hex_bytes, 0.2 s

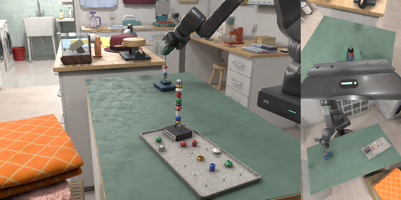R 71 229 1305, -45 68 58, 79 0 61, 16. Base. Camera 407, 0 34 94, 100 0 0

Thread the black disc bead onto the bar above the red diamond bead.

71C7FE8DC800800800FFF800800800
